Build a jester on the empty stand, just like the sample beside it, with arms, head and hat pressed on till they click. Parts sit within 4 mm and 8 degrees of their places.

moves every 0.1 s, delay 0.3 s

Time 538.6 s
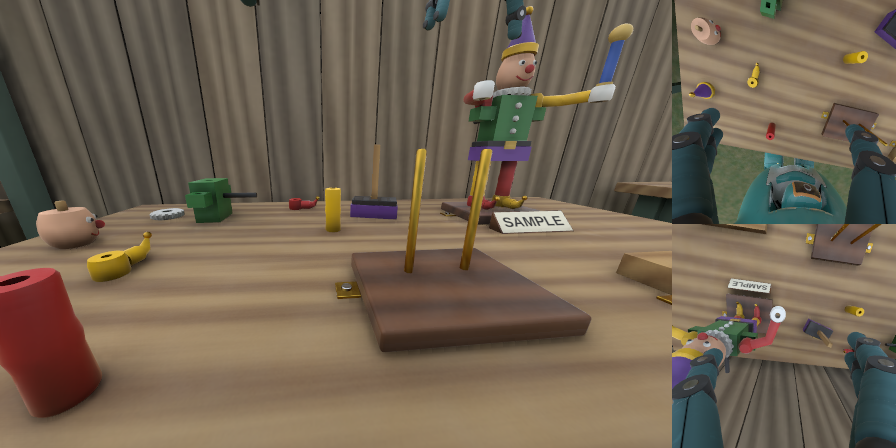C518 R554456353499600500404499471126t500425646i512574647m488574647e599424299 L464469306499600499596501529126t500575645i512426647m488426647e404423264 E484518

hold
R500497500 L500498500
R500491499e501500504 L500491499e499503505
R500483499501500500500e502496505 L500483499501500500500e498501508
R500477499e501489504 L500477500e500494507
R500472499e498484503 L501473499e503489504
R500471499500500500500e497482502 L501471499e504486502
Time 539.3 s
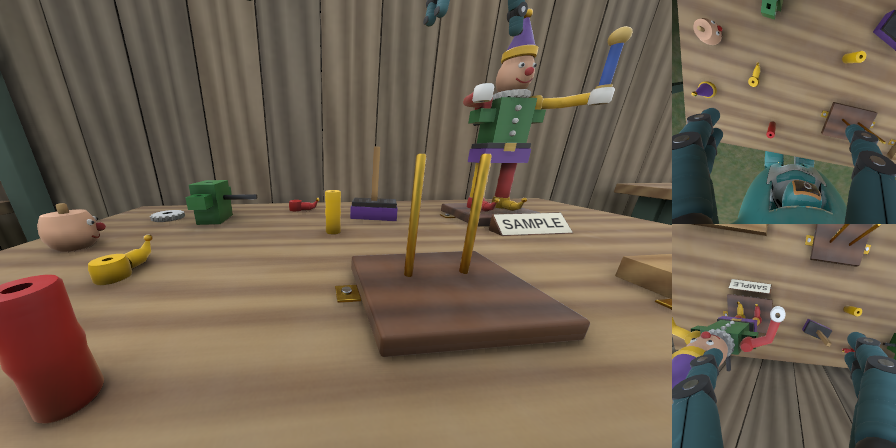C518 R554455352499600500404499471126t500425646i512574647m488574647e599426300 L464468305499600500596501529126t500575645i512426647m488426647e404426265 E484518

R500473499e497480500 L500473499501500501500e503483500
R500475499501500500500e498479498 L500475499e503481498
R500478499e499479497 L500479500e503482497
R500479499e498479496 L500479500e503482496
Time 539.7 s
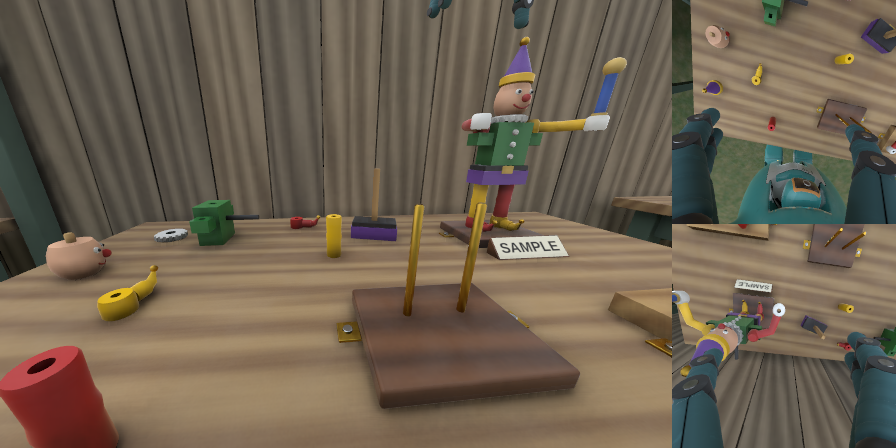C518 R555453350499600501404499471126t500425646i512574647m488574647e598430300 L465467304499600501596500529126t500575645i512426647m488426647e405432266 E484518

R500479500e497479496 L500479500e503482495
R500479500e496479496 L500479499e504481494
R500480500e496478495 L501480500e505481492
R500484501e494479494 L500484501e506483492
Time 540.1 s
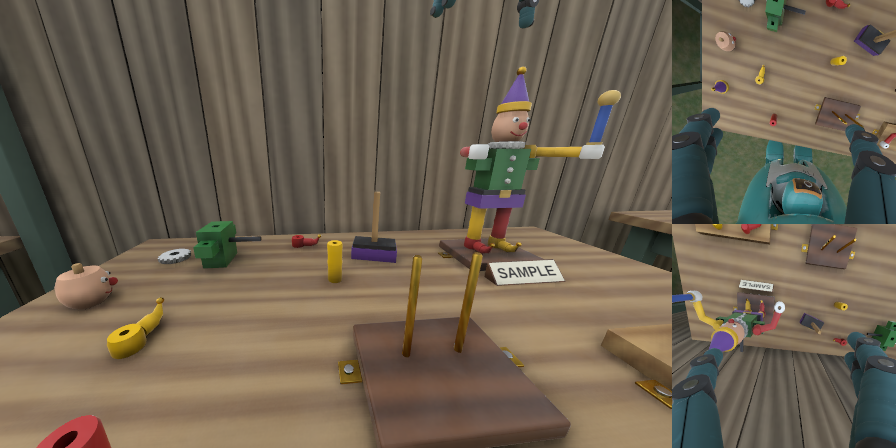C518 R556454349499600502404500472126t500425646i512574647m488574647e598432297 L465468302499600501596501529126t500575645i512426647m488426647e407435263 E484518

R500491503499500500500e493484495 L499490502499500499500e506488492
R499501504498500500500 L499499503498500499500e504497496
R498505504 L499504503e502503500
R499507503499500499500
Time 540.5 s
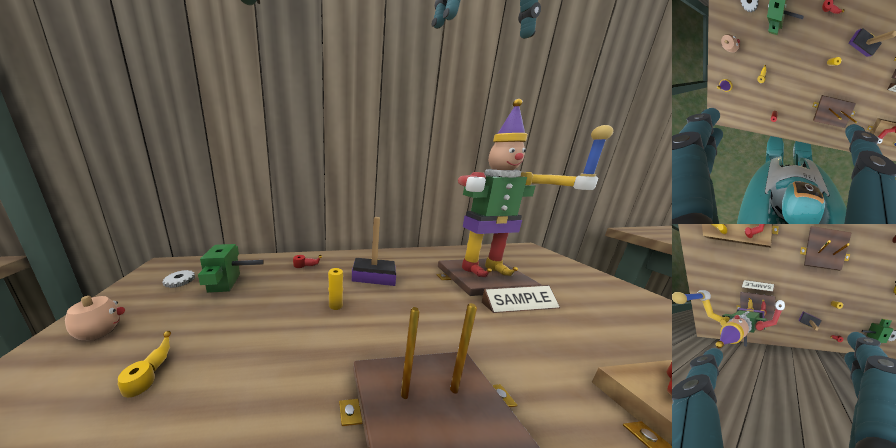C518 R556458347499600501404500471126t500425646i512574647m488574647e596435294 L465473301499600501596501529126t500575645i512426647m488426647e409439259 E484518

hold
hold
R501497498
B500500497
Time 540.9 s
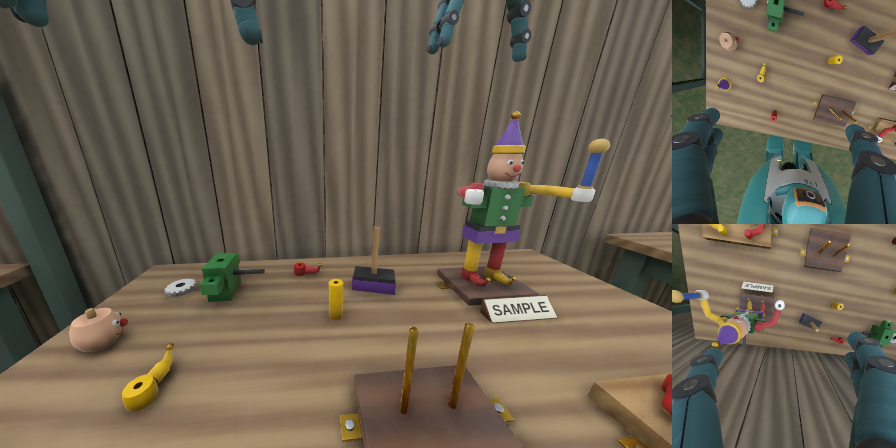C518 R555464349500600499404499471126t500425646i512574647m488574647e594438293 L465478302500600499596501529126t500575645i512426647m488426647e411444258 E484518

B500499489
B501497477
B501495464
B501494452
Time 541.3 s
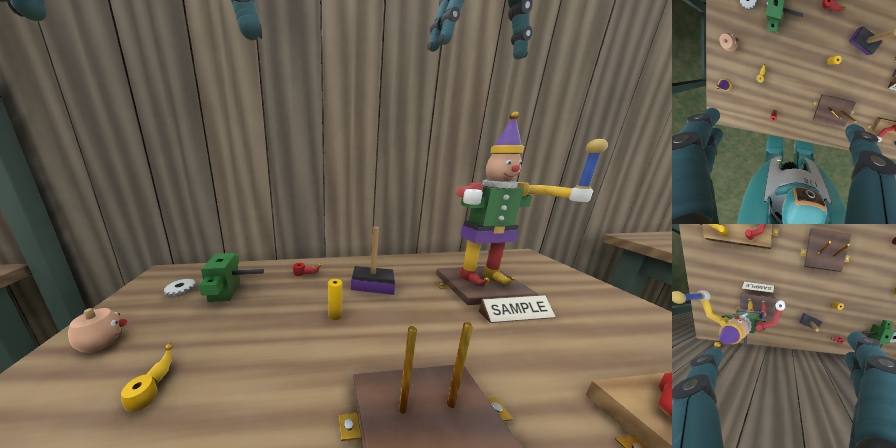C518 R556464348500600500404499472126t500425646i512574647m488574647e594437294 L465477302500600500596501529126t500575645i512426647m488426647e410443257 E484518

B501493443
B501492435
L500499500 B501491429
B501490425
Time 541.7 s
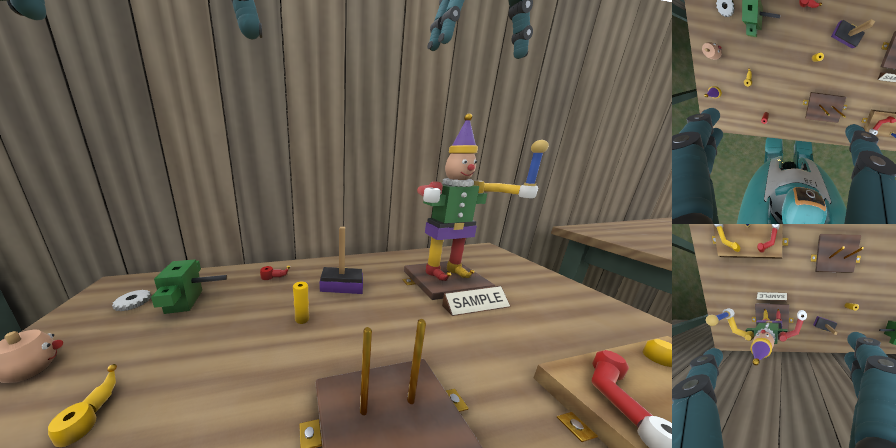C518 R556463348500600500404499472126t500425646i512574647m488574647e592437295 L465477302500600500596501529126t500575645i512426647m488426647e409443255 E484518

B501490423
B501490423
B501491425
B501491430
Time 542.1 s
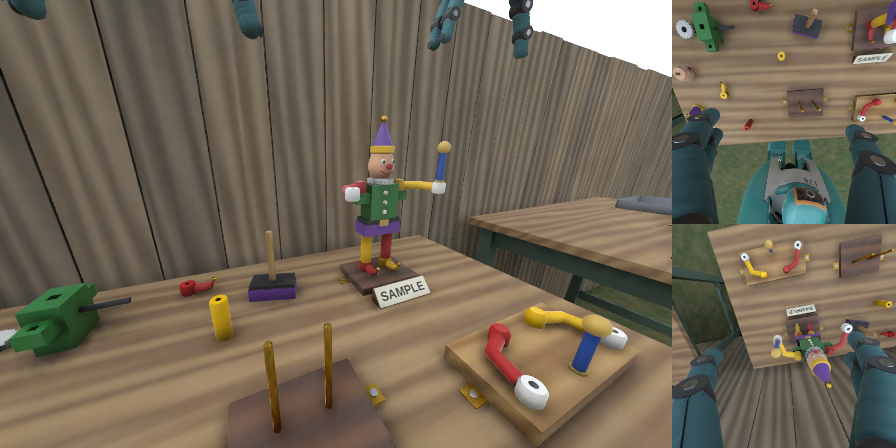C518 R556463348499600500404499472126t500425646i512574647m488574647e591437295 L465477302499600500596501529126t500575645i512426647m488426647e409443255 E484518

B501492436
B501493444
B501494453
B501496465
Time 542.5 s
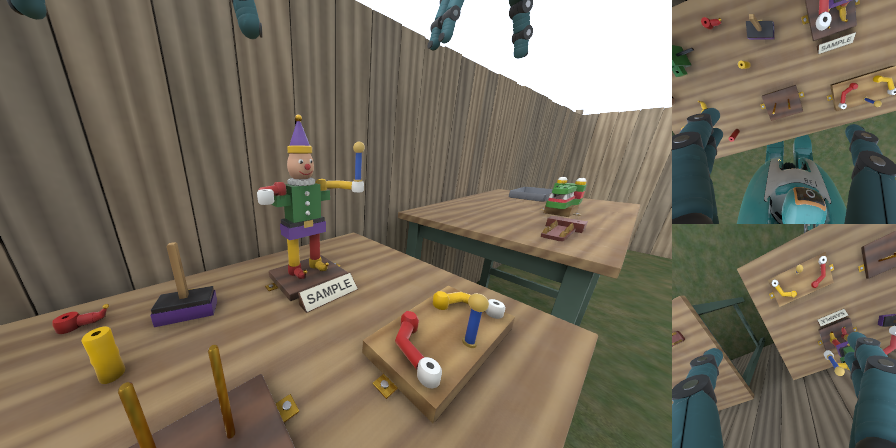C518 R556463348499600500404499472126t500425646i512574647m488574647e591437295 L465477302499600500596501529126t500575645i512426647m488426647e409443255 E484518

B501497477
B500499490
hold
hold
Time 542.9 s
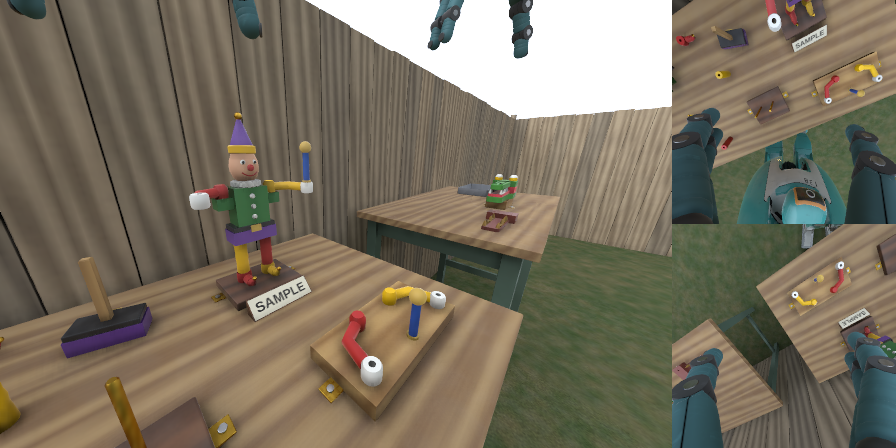C518 R556463348499600500404499471126t500425646i512574647m488574647e593437294 L465477302499600500596501529126t500575645i512426647m488426647e410443257 E484518

hold
hold
hold
hold
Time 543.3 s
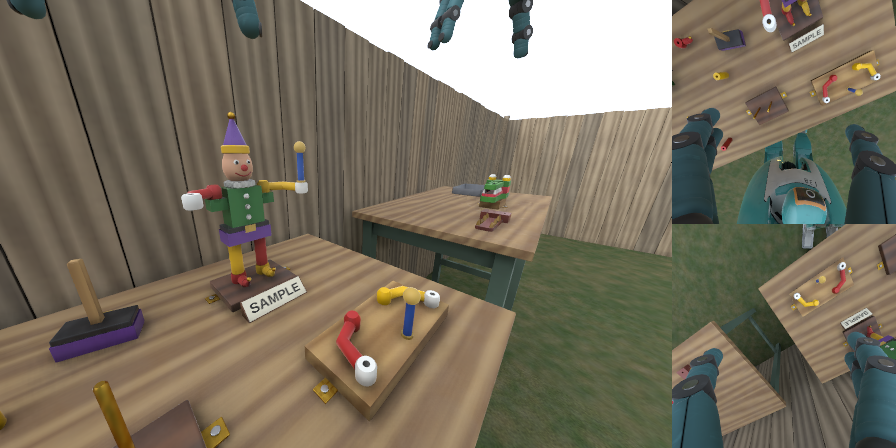C518 R556463348499600500404499471126t500425646i512574647m488574647e594437294 L465477302499600500596501529126t500575645i512426647m488426647e411443258 E484518

hold
E505501
E526503
E558506
R500500500 E592510
E614513
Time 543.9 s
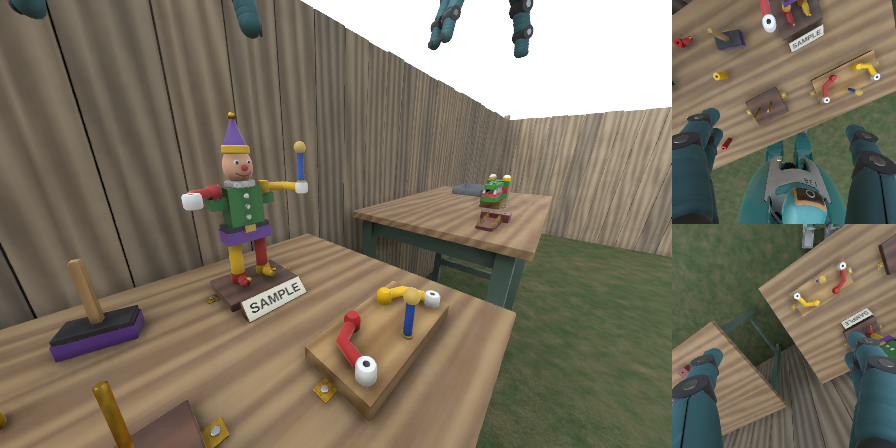C518 R556463348499600500404499472126t500425646i512574647m488574647e594437293 L465477302499600500596501528126t500575645i512426647m488426647e411443258 E484518

E618514
E604512
E573508
hold
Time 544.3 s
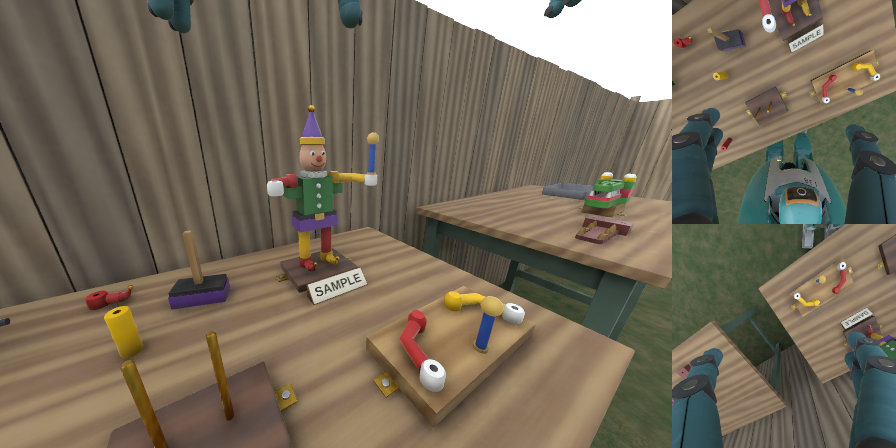C520 R591462325499600500400499503126t500425646i512574647m488574647e610436261 L491476310499600500600501497126t500575645i512426647m488426647e425442285 E503520

hold
hold
hold
hold
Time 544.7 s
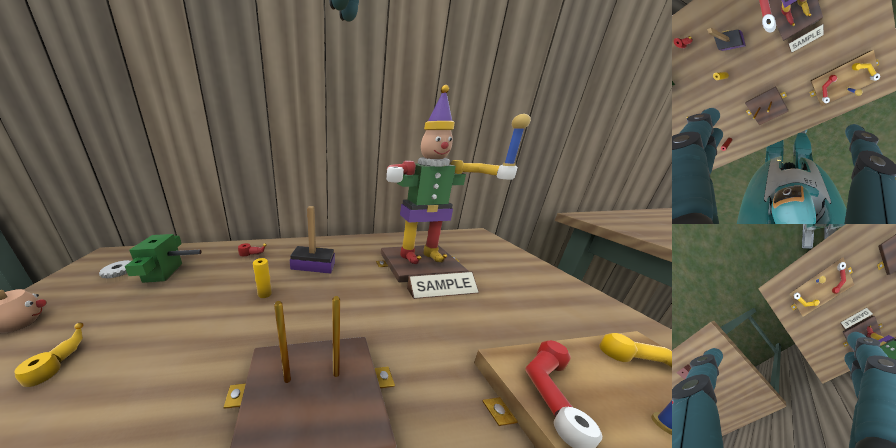C523 R621462287499600500408499539126t500425646i512574647m488574647e615435220 L521475308499600500592501461126t500575645i512426647m488426647e451441309 E524522

hold
L498502500t500499500i500501500m500501500
L487509499t500491500i500509500m500509500e483497501
L475516499500499500500t500488500i500512500m500512500e467492500
L464523498499496500500t500489500i500511500m500511500e458495500
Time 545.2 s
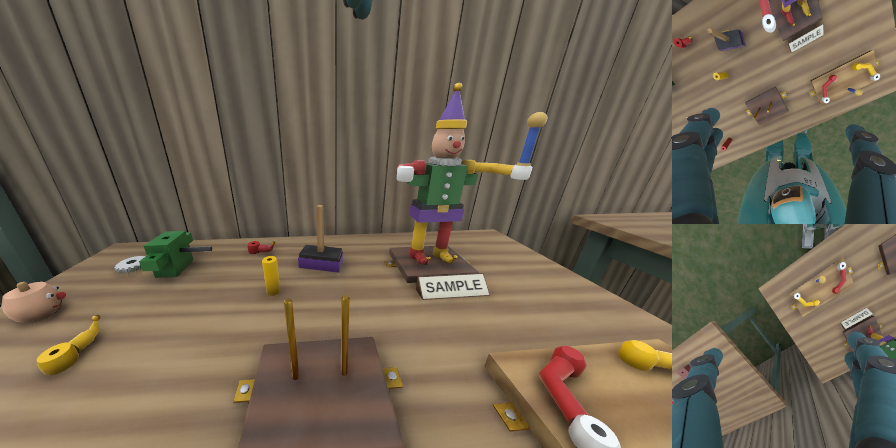C523 R622461284499600500409499541126t500425646i512574647m488574647e615435218 L523475308499600500591501459126t500575645i512426647m488426647e453441310 E525522

L459528497499494500500t500492500i500511500m500511500e455504501
L457530497498491501500t500493500i500511500m500511500e454510500
L457530498497489501500t500494500i500511500m500511500
L457529498497488501500t500494500i500511500m500511500
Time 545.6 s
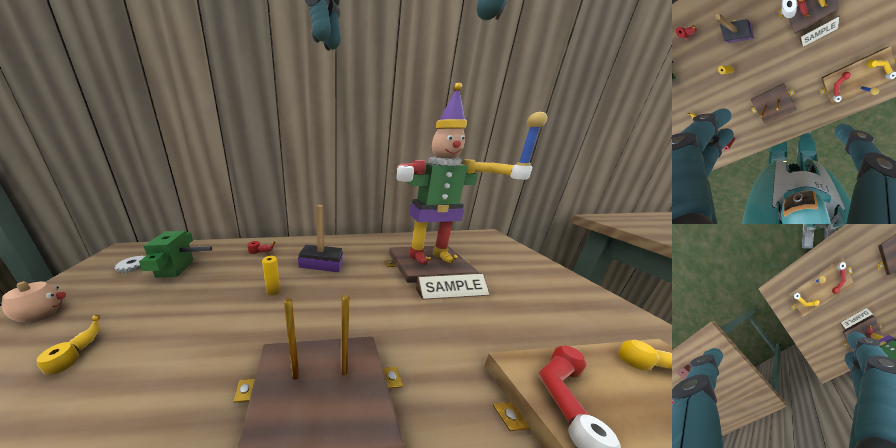C523 R622461284499600500409499541126t500425646i512574647m488574647e615435218 L511483307499600500593501463107t500563646i512439647m488439647e441439310 E525522

L456530498497488501500t500494500i500511500m500511500
L456530498498487501500t500493500i500511500m500511500
L457530497498487501500t500492500i500511500m500511500
L457530497497488501500t500491500i500512500m500512500
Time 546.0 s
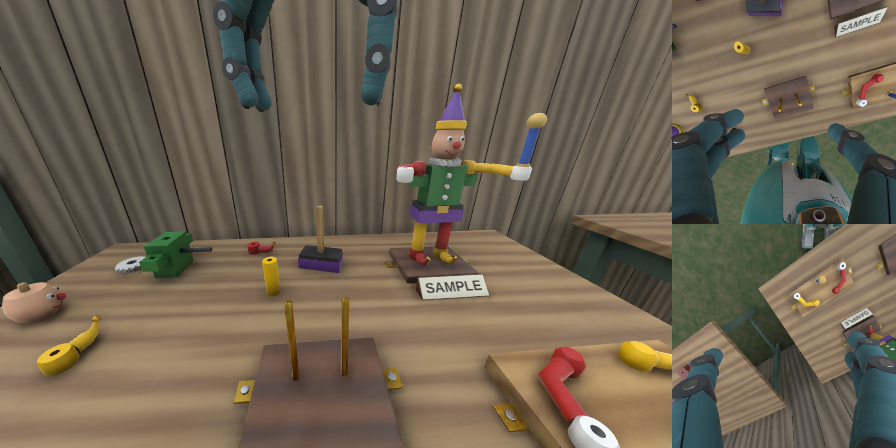C523 R622462284499600500409499541126t500425646i512574647m488574647e615435217 L492497305499600496598500478086t500555646i512452647m488452647e421445309 E525522

L457530498497488500500t500491500i500505500m500505500
L456530498498487500500t500491500i500505500m500505500
L456529498498488500500t500491500i500503500m500503500
L457529497497488500500t500498499i500504499m500504499
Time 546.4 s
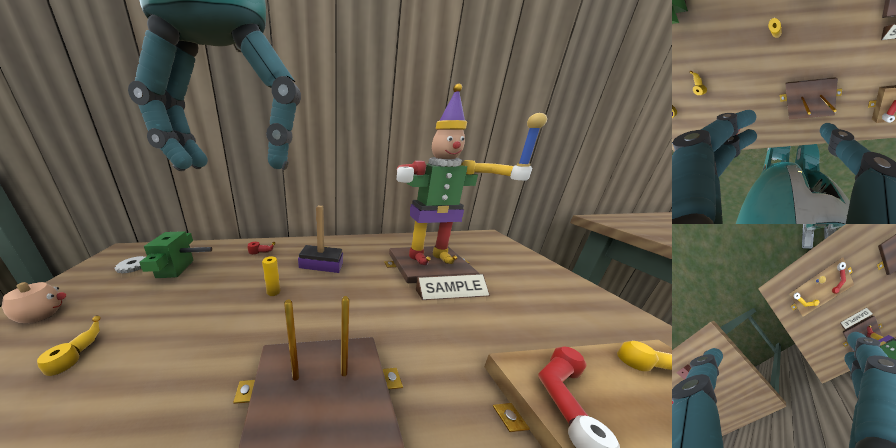C523 R622462284499600500409499541126t500425646i512574647m488574647e615435217 L474510304499600492600501497064t500546646i512465647m488465647e402450303 E525522

L457530498497488500500t500487497i500513497m500513497
L457530498498487500500t500497500i500501500m500501500
L456530497498487500500t500486497i500508498m500508498
L456530497498488500500t500501501i500494501m500494501
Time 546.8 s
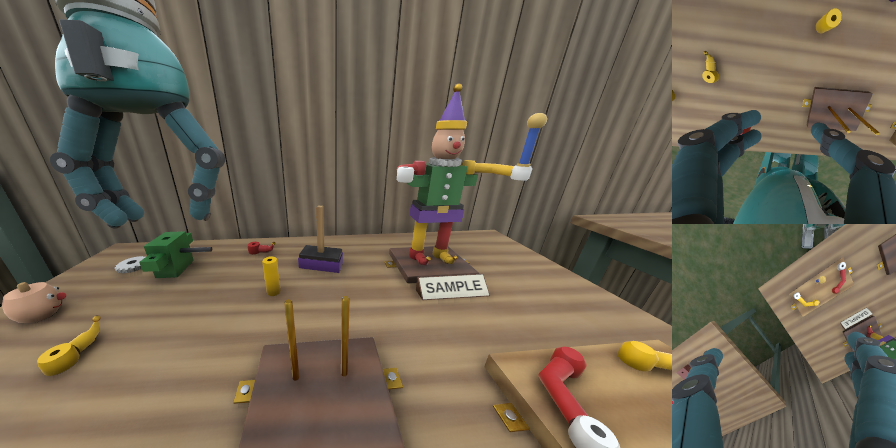C523 R622462284499600500409499541126t500425646i512574647m488574647e615435217 L455523302501599488599501515052t500538646i512469646m488469646e385452290 E525522

L456530498498488500500
L457530498498488499500
L457530498498489499500
L458530498499491500500
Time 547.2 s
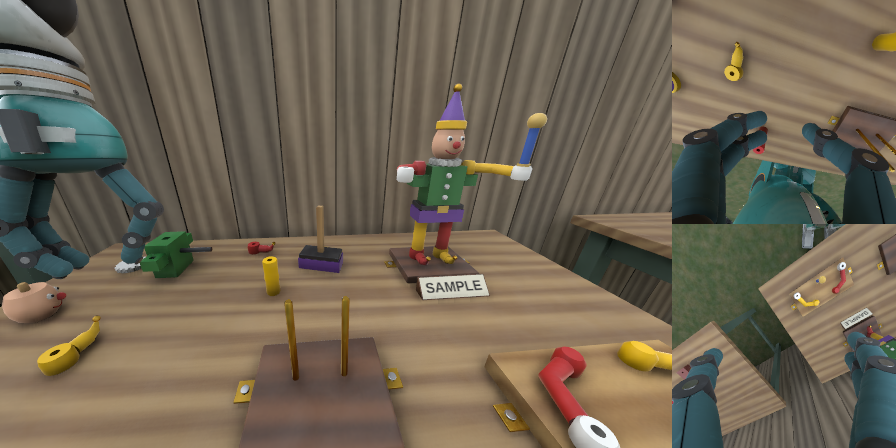C523 R622462284499600500409499541126t500425646i512574647m488574647e615435217 L436536300504599486594501534039t500529644i512473646m488473646e375451275 E525522

L463530498499493500500
L475529498
L488527499500499500500
L496517500
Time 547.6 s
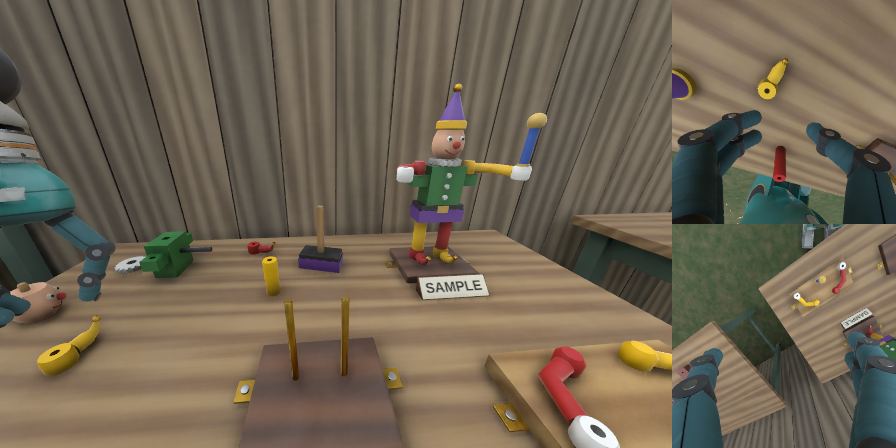C523 R622462284499600500409499541126t500425646i512574647m488574647e615435217 L418549299508598484588501547046t500532645i512469646m488469646e371448266 E525522

hold
hold
hold
hold
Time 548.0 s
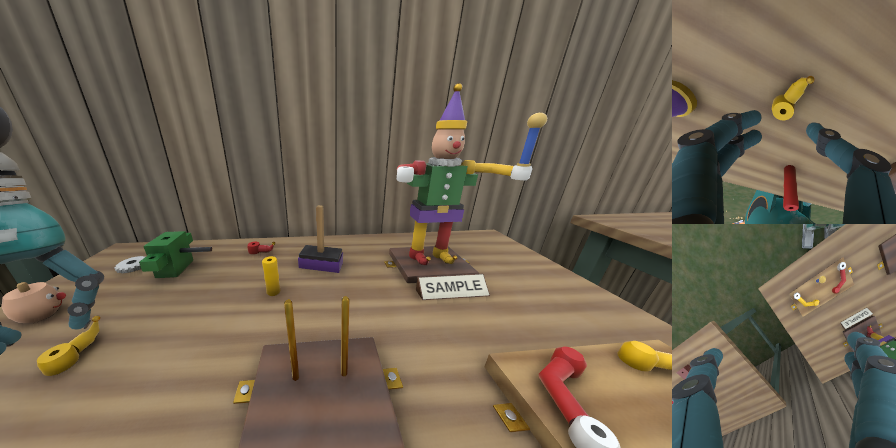C523 R622462284499600500409499541126t500425646i512574647m488574647e615435217 L413558299508598484587501549046t500532645i512469646m488469646e371449268 E525522

hold
L501511500
L500522501
L500525501
L500521500
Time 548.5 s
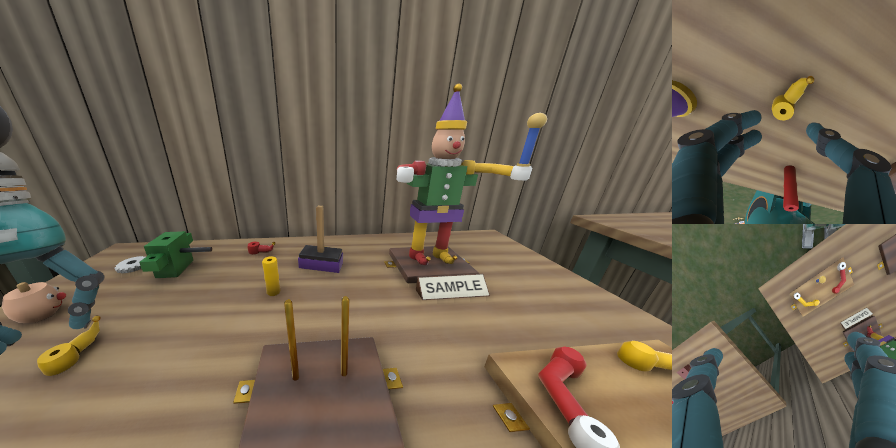C523 R622462284499600500409499541126t500425646i512574647m488574647e615435217 L413558299508598484587501549046t500532645i512469646m488469646e371449268 E525522

L500512500
hold
hold
hold
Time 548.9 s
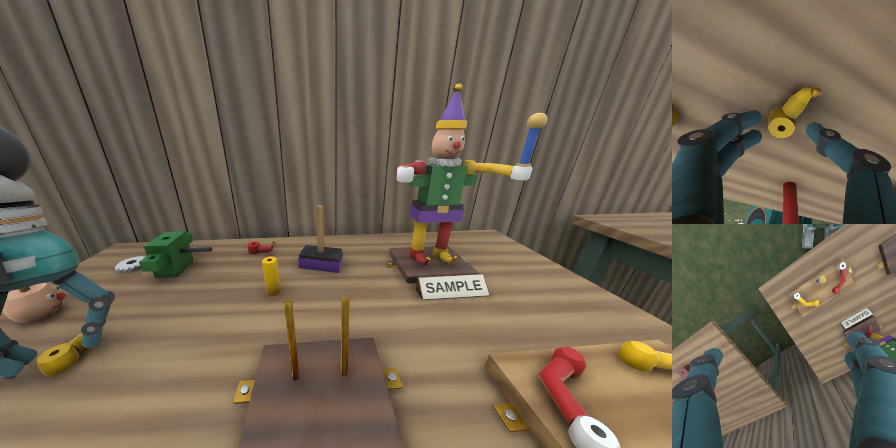C523 R622462284499600500409499541126t500425646i512574647m488574647e615435217 L413567299508598484587501549046t500532645i512469646m488469646e372454273 E525522

Lt500496500i500504500m500504500
Lt500495500
Lt500495500i500505500m500505500
Lt500495500i500504500m500504500
Lt500495500i500504500m500504500
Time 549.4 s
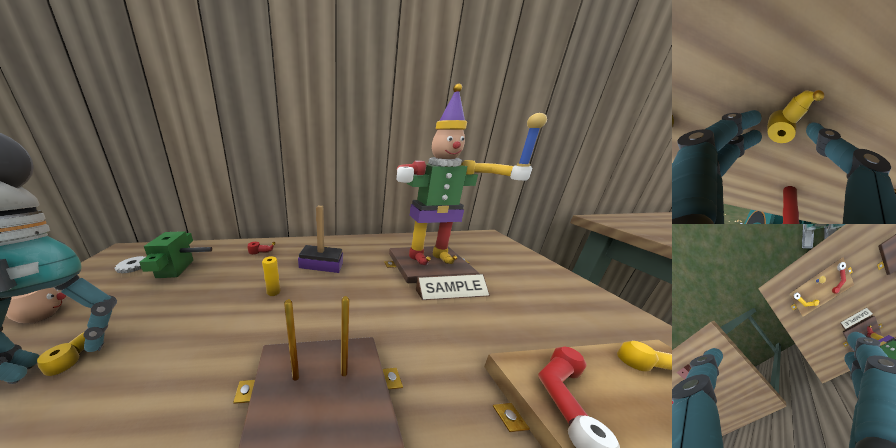C523 R622462284499600500409499541126t500425646i512574647m488574647e615435217 L413568299508598484587501549045t500532645i512469646m488469646e372455274 E525522

Lt500495500i500504500m500504500
Lt500495500i500504500m500504500
Lt500495500i500504500m500504500
Lt500495500i500504500m500504500
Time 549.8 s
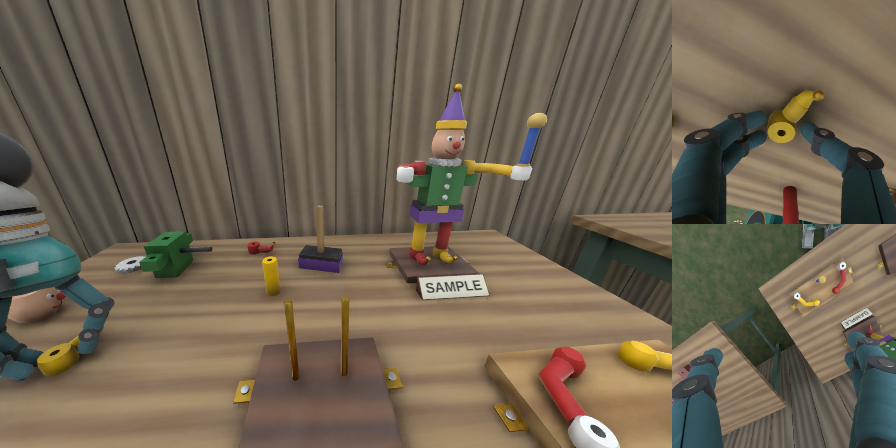C523 R622462284499600500409499541126t500425646i512574647m488574647e615435217 L413568299508598484587501549034t500525645i512475646m488475646e372455274 E525522

Lt500495500i500504500m500504500
Lt500501500i500499500m500504500
Lt500496498i500503499m500502499
Lt500492497i500506498m500505498
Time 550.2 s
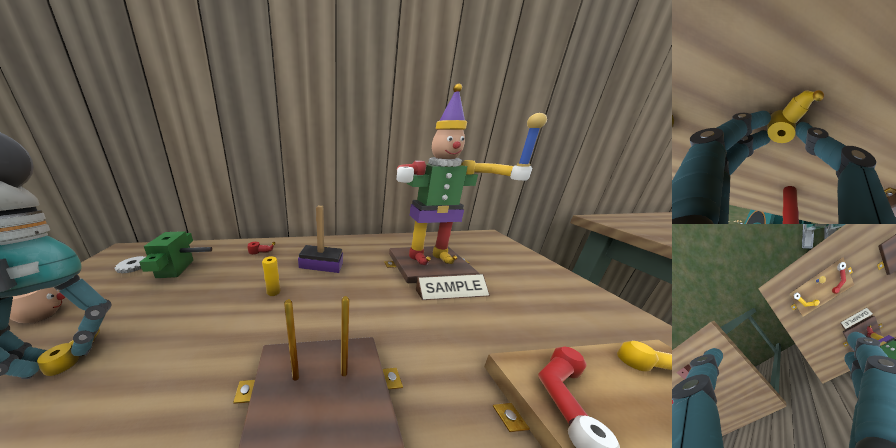C523 R622462284499600500409499541126t500425646i512574647m488574647e615435217 L413568299508598484587501549024t500520646i512478647m488479646e372455274 E525522

Lt500491497
L500498500
L503485500500501500500
L510471499500504500500
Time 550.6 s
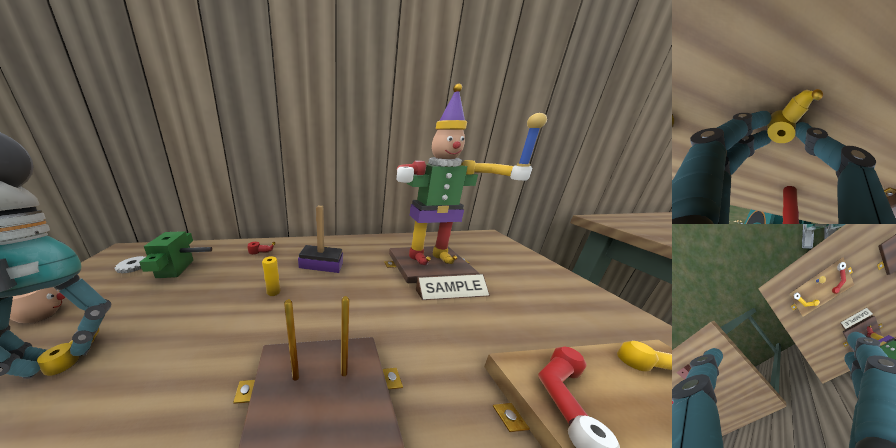C523 R622462284499600500409499541126t500425646i512574647m488574647e615435217 L413568299508598484587501549022t500519645i512479646m488480646e372455274 E525522

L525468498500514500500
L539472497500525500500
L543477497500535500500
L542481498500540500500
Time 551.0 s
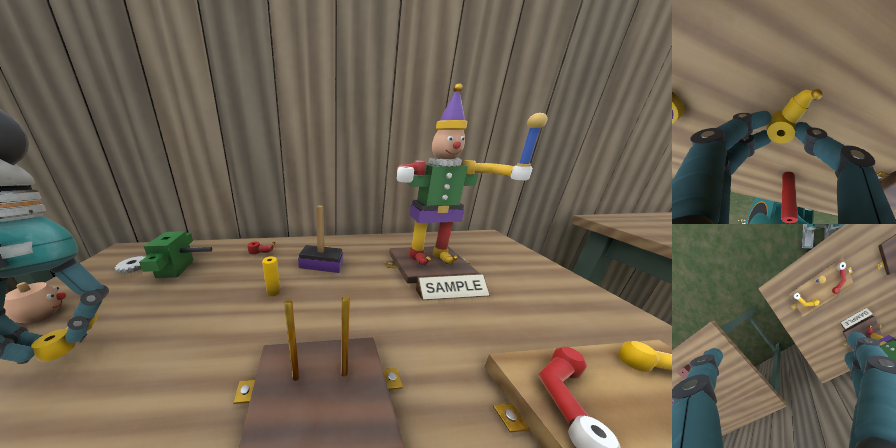C523 R622462284499600500409499541126t500425646i512574647m488574647e615435217 L416560299507598484589501545022t500519645i512479646m488480646e372452271 E525522

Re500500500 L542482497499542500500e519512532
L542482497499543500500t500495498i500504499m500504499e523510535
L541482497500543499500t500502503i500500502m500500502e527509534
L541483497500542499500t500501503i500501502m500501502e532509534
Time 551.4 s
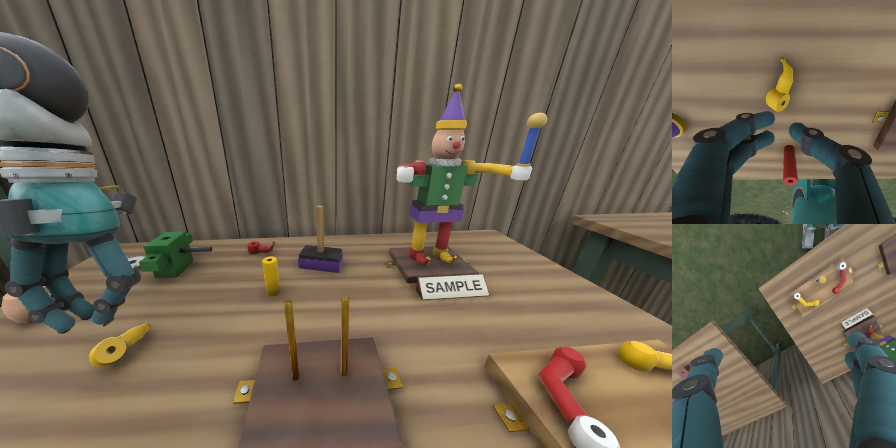C523 R622462284499600500409499541126t500425646i512574647m488574647e615435217 L434550298498598482600501494012t500513643i512483645m488483645e375455278 E525522

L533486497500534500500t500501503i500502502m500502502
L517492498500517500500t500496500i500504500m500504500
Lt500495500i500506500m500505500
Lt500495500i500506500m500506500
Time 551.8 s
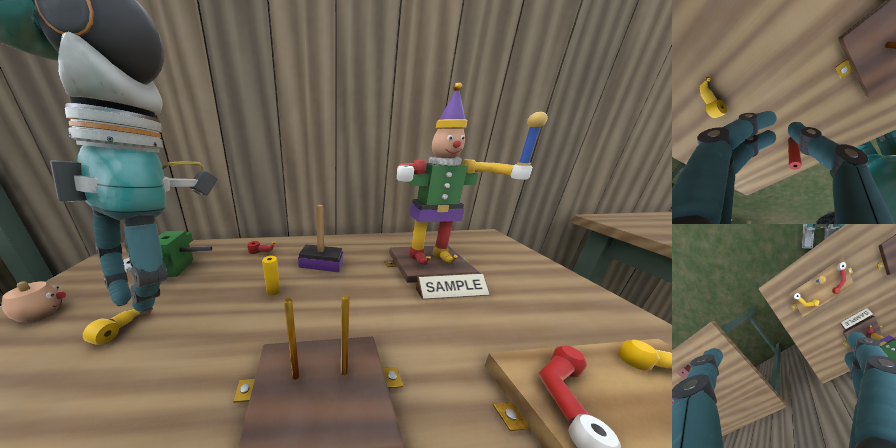C523 R622461284499600500409499541126t500425646i512574647m488574647e615435218 L451542297488598486577500436011t500513645i512484647m488484647e387459294 E525522

L499500500500500500500t500500501i500500499m500500499
L490502503500499500500t500514500i500490500m500490500
L476504507501497499500t500522500i500480500m500481500
L461507511503490498500t500528499i500474500m500474500
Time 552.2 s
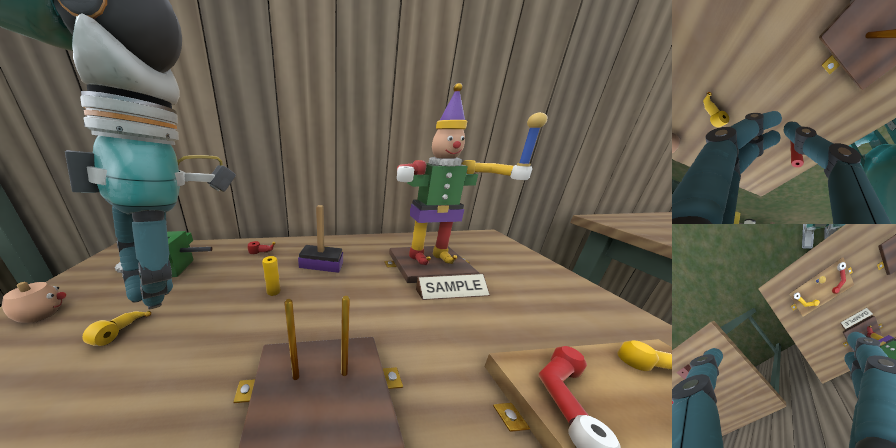C523 R622462284499600500409499541126t500425646i512574647m488574647e615435217 L453541297487598487571500430001t500508646i512490647m488490647e391460297 E525522

L453508513504483497500t500528500i500472500m500472500
L449509514505479496500t500521500i500478500m500478500
L449509514506478496500
L451510513507478497500
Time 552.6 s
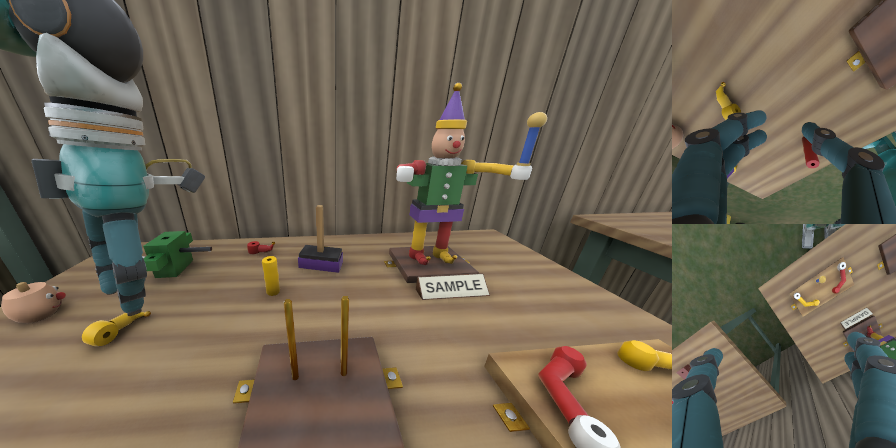C523 R622462284499600500409499541126t500425646i512574647m488574647e615435217 L441544300490599489578501437045t500532646i512469647m488470647e383457289 E525522

L453511513507480498500
L464516510505485498500
L480523505502492499500
L492519502
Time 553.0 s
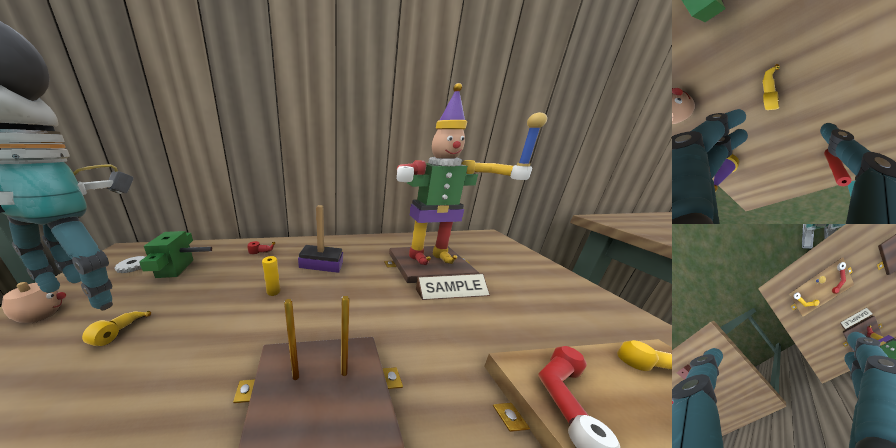C523 R622462284499600500409499541126t500425646i512574647m488574647e615435217 L420548306498600496594500465078t500548646i512452647m488453647e372450271 E525522

L498508501
L500501500501500500500
hold
hold
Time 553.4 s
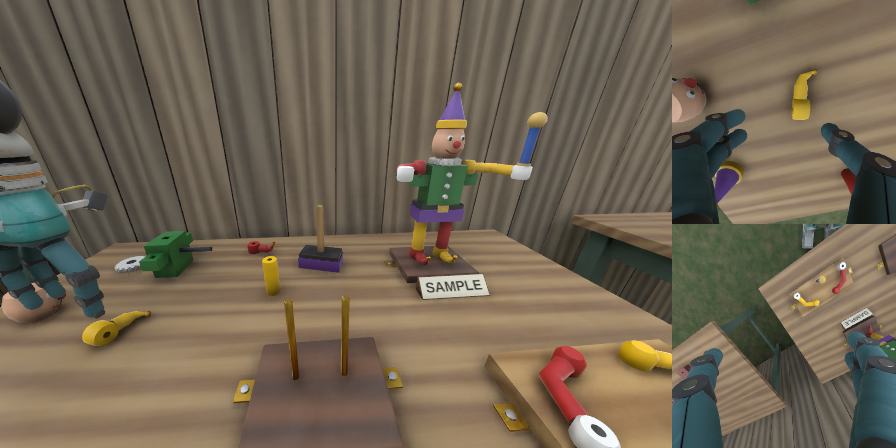C523 R622462284499600500409499541126t500425646i512574647m488574647e615435217 L412555308500600498597500475079t500548646i512452647m488452647e371449268 E525522

L501508500
L501516501
L500520501
L500519501
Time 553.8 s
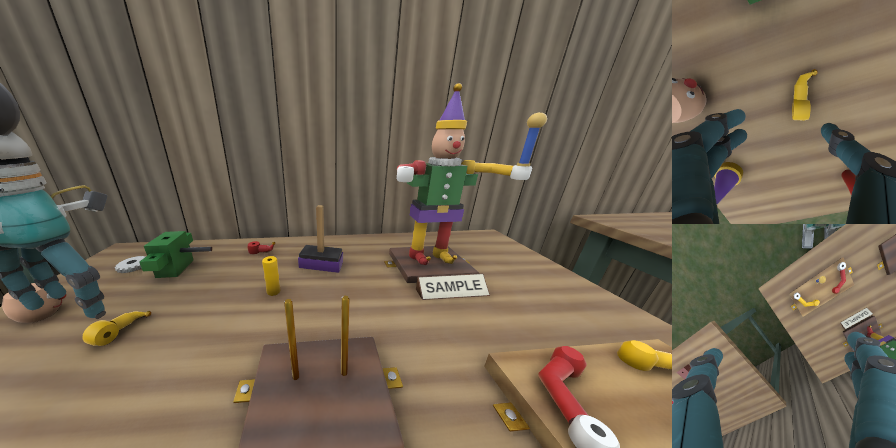C523 R622461284499600500409499541126t500425646i512574647m488574647e615435217 L412556308500600499597500475079t500548646i512452647m488452647e371449268 E525522

L500516499
L500513499
L500508500500499500500
hold
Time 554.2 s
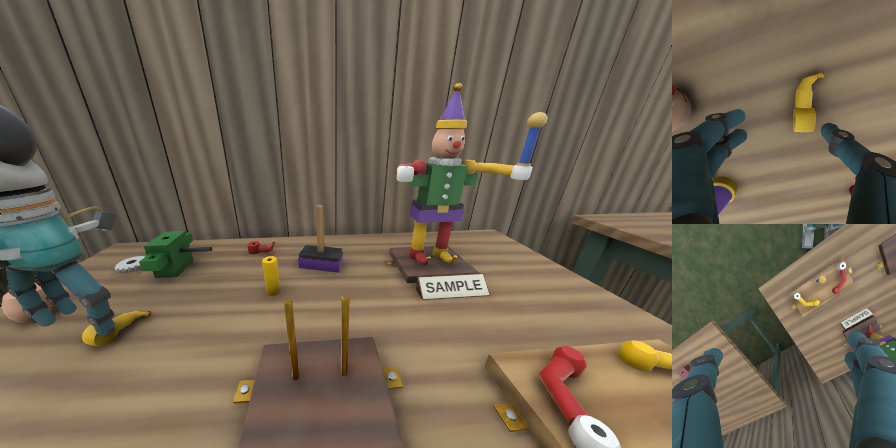C523 R622462284499600500409499541126t500425646i512574647m488574647e615435217 L412564308500600499597500475079t500548646i512452647m488452647e372453272 E525522

hold
hold
L498499501
L495499502500500501500
L494498502
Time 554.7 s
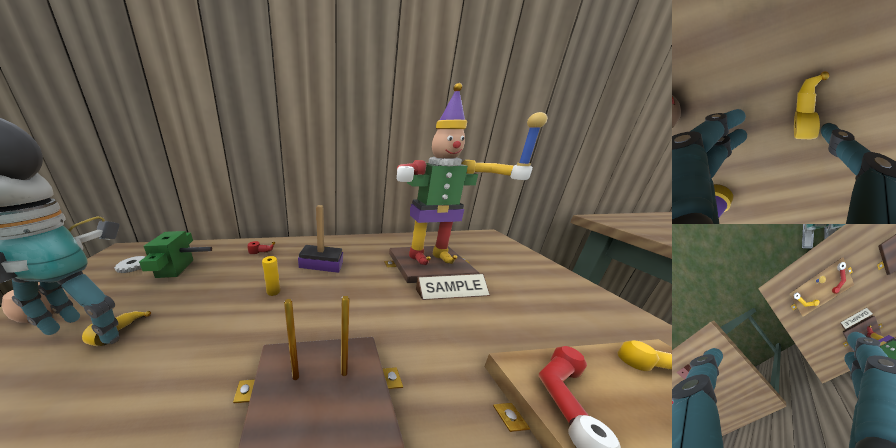C523 R622462284499600500409499541126t500425646i512574647m488574647e615435217 L412567308500600499597500476079t500548646i512452647m488452647e373454274 E525522

L494496502
L494495502
L493495502
L492496502
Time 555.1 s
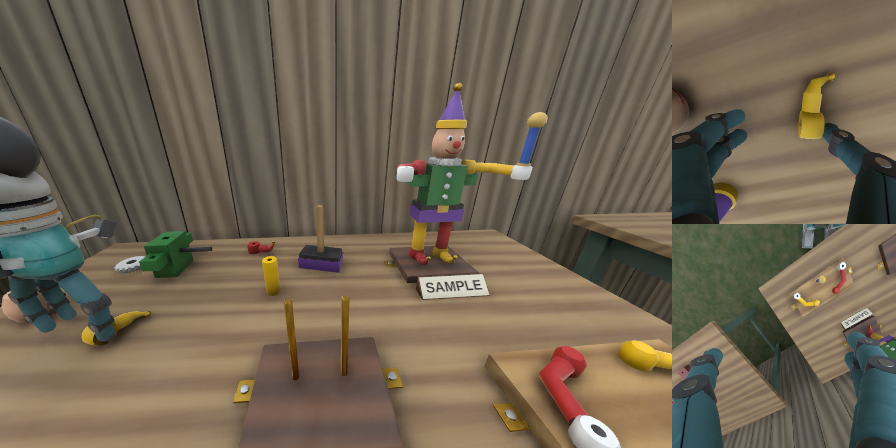C523 R622462284499600500409499541126t500425646i512574647m488574647e615435217 L410566308499600499597501476079t500548646i512452647m488452647e373454274 E525522

L492496502
L493497502
L492497502
L492498502
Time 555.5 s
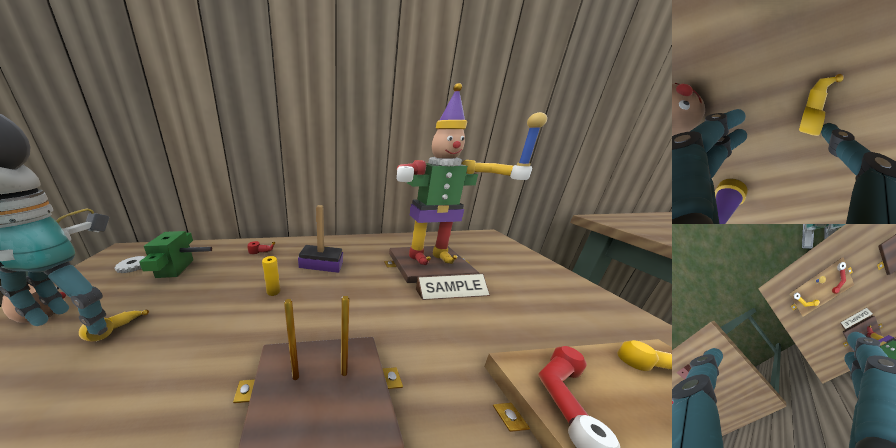C523 R622462284499600500409499541126t500425646i512574647m488574647e615435217 L407564309499600499597501476079t500548646i512452647m488452647e372452272 E525522

L492499502
L491499502
L492498502
L495491501
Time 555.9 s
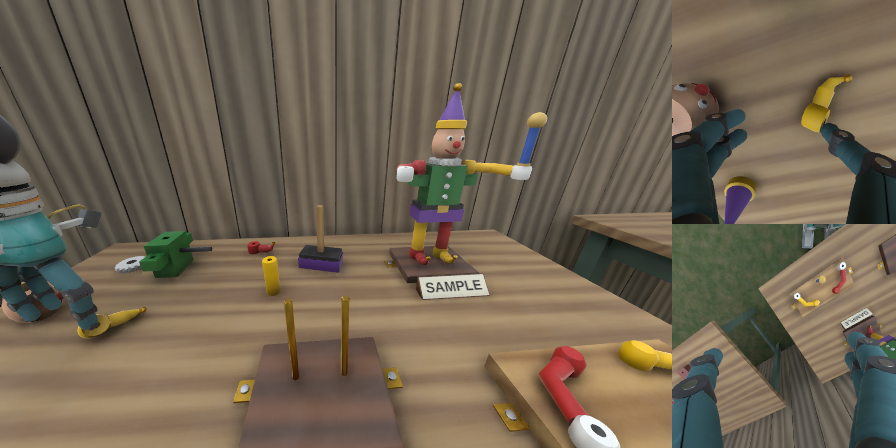C523 R622462284499600500409499541126t500425646i512574647m488574647e615435217 L404563310499600499597501476079t500548646i512452647m488452647e372451270 E525522

L498484500
L500480500
L501481500e496495487
L500488500
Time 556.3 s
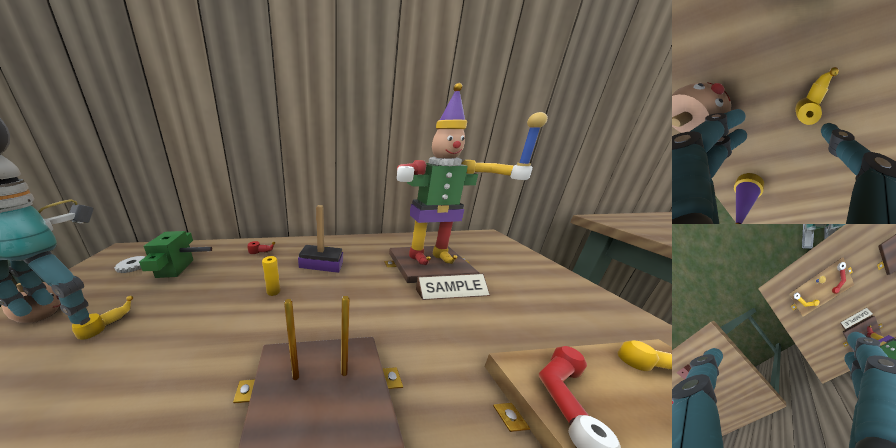C523 R622462284499600500409499541126t500425646i512574647m488574647e615435217 L401560310499600499597501476079t500548646i512452647m488452647e371450268 E525522

hold
hold
hold
L513497501495494501500t500496500i500504500m500504500
